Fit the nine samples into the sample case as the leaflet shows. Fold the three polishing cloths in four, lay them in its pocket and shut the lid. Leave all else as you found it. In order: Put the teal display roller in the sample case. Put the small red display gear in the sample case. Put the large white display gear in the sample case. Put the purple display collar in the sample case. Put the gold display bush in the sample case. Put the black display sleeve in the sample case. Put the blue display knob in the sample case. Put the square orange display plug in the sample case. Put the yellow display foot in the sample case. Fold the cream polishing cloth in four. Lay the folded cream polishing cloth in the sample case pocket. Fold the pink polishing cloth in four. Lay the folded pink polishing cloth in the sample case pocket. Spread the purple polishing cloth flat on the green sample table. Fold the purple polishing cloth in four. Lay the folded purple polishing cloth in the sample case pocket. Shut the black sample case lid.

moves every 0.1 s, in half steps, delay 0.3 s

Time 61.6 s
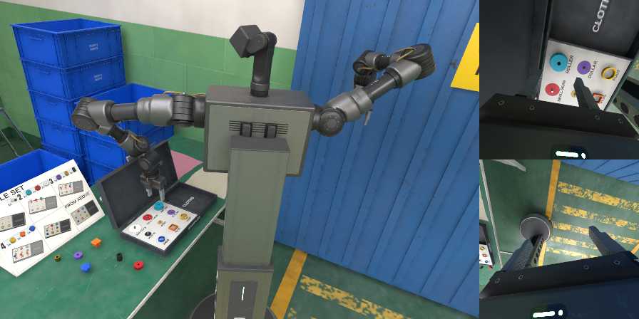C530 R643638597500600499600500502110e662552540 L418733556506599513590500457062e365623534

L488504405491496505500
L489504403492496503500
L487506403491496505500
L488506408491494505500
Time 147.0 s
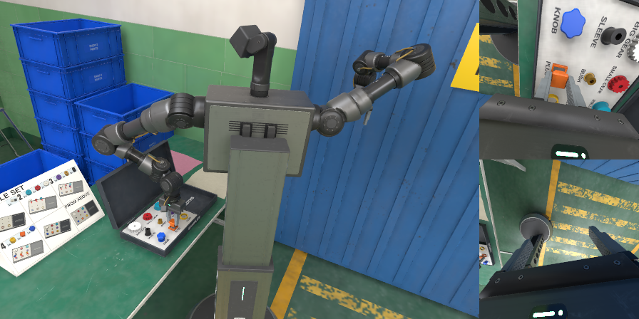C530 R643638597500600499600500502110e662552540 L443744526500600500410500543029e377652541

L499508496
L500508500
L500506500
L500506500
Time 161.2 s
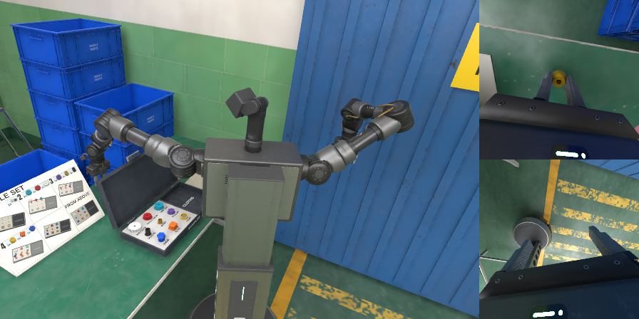C530 R643688597500600499600500502110e662601540 L333750601494600503549500587026e373639560

R500456500e500458500 L499456498e500458500
R500458500e501458502 L500458500e500458500
R500458500e501456502 L500456500e500456500
R500456500e500454500 L500456500e500454500
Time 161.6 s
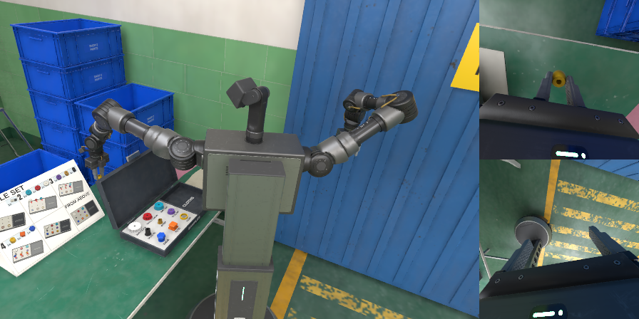C530 R643678597500600499600500502110e661591540 L333739601494600503549500587026e373629560

R500454500e500454500 L500452500e500454500
R500456500e500454500 L500456500e500454500
R500456500e500454500 L500454500e500454500
R502454499e500454500 L500454500e500454500
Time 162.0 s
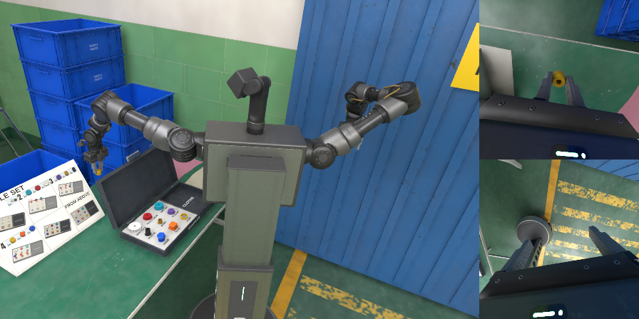C530 R643669597500600499600500502110e661582540 L333730601494600503549500587026e373620560

R502454499e500454500 L501454502e500454500
R500454500e500454500 L500454500e500454500
R500456500e500456500 L500456500e500456500
R500454500e500456500 L500454500e500454500
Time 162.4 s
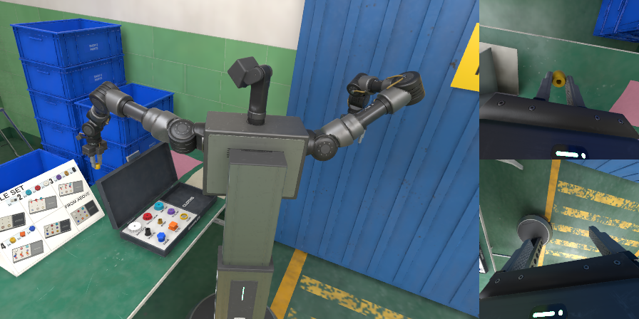C530 R643659597500600499600500502110e661572540 L333721601494600503549500587026e373611560

R500454500e500456500 L500456500e500454500
R500458500e500456500 L500456500e500456500
R500456500e500456500 L502456499e500456500
R502458499e500458500 L502458499e500456500
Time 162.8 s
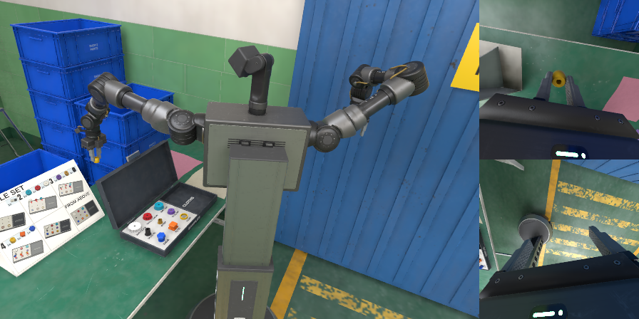C530 R643650597500600499600500502110e661564540 L333711601494600503549500587026e373602560

R500460500e501460502 L500460500e500460500
R500470500e504464505 L500468500e500466503
R500480500e504474505 L500478500e500476503
R500490500
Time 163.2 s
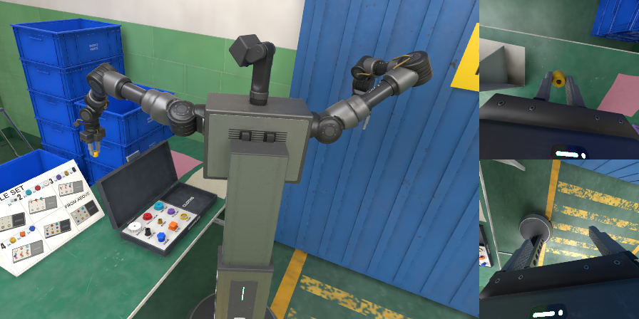C530 R643642597500600499600500502110e661555540 L333703601494600503549500587026e373593560

hold
R500498500
hold
hold
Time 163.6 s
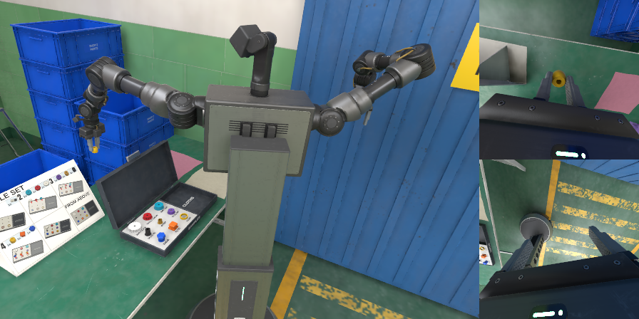C530 R643638597500600499600500502110e662552541 L333699601494600503549500587026e373590561

L523480474
L547462450
L561452436
L563452432
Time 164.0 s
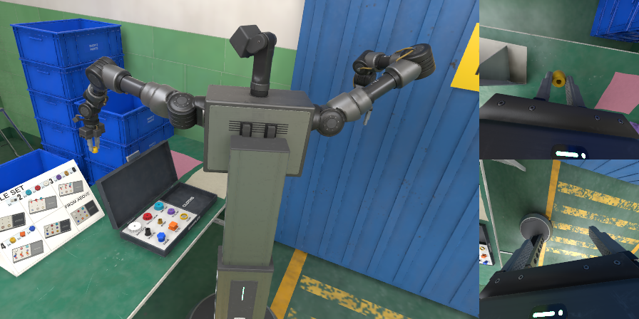C530 R642638597500600499600500502110e662552540 L334698600494600503549500587026e373588559

L562454433
L561454436e500442433
L560456437e508440440
L560458434499502498500e513440443
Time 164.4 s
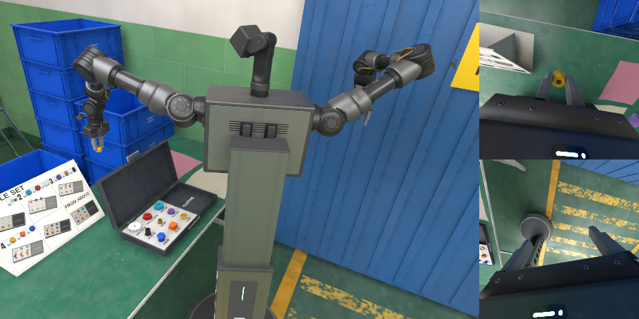C530 R643638597500600499600500502110e662552540 L347689587493600504549500587026e370576542

L553470419499508498500
L545484405500514500500
L539494395500518500500
L539496395500518500500
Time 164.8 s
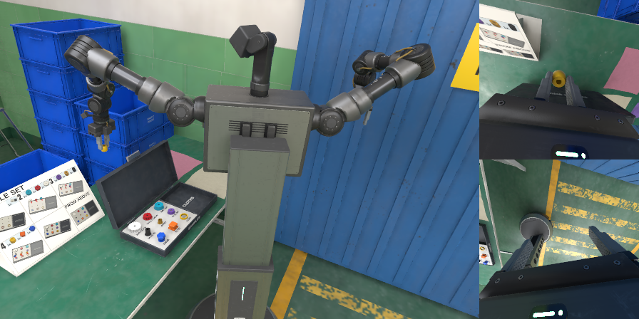C530 R643638597500600499600500502110e662552540 L358681574494600504551500586026e372565530

L537498396499518498500
L539498398499518498500
L540496396499518498500e523466451
L541498398500520500500
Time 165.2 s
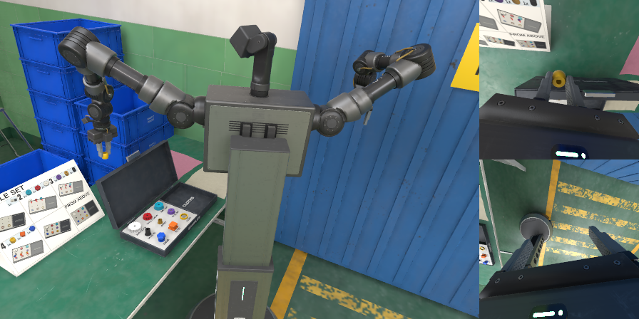C530 R642638597500600499600500502110e662552540 L366680552494600505561500579026e375557517

L546512404500524500500
L553530412500530500500
L555540415499532498500
L555542418499532498500
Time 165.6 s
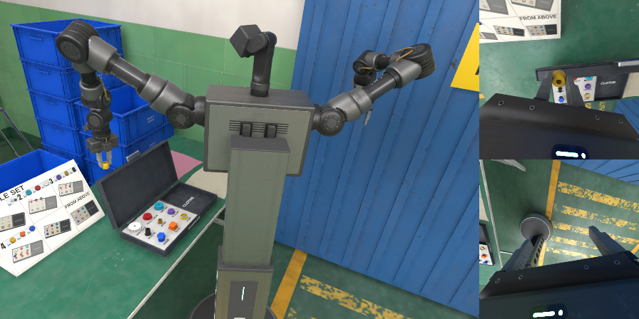C530 R643638597500600499600500502110e662552541 L374681532495600506572500569026e378552507

L558542418499534498500
L558544425498532501500
L559556458498520501500
L557570495500508500500
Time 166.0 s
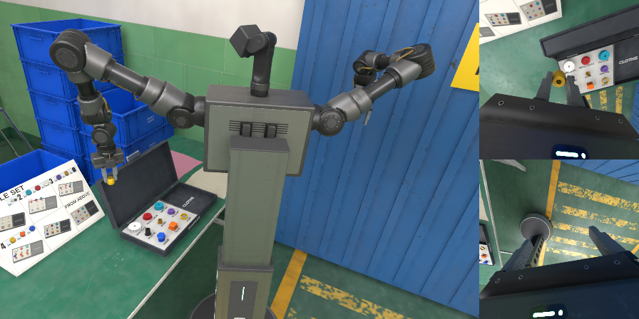C530 R642638597500600499600500502110e662552540 L386689516497600507586499551026e376559497

L556580519
L556580525
L558580525
L559580522
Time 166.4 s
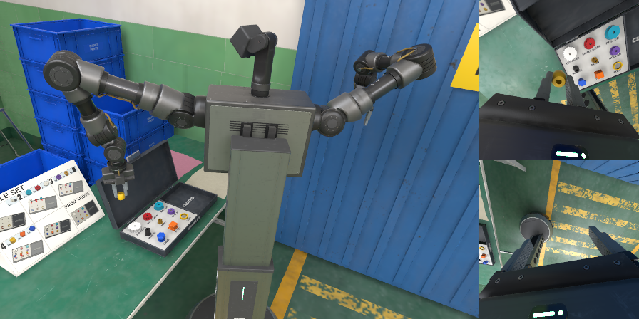C530 R643638597499600500600501502110e662552540 L397702512497600507590500543026e368577496

L559580522
L561576525
L570560536
L580544549
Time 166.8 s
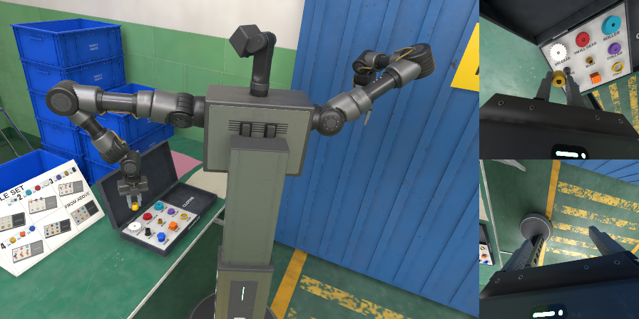C530 R643638597500600499600500502110e662552540 L409719516497600507590500543026e362603508

L586532557
L589530557499500498500
L580528552
L569526545
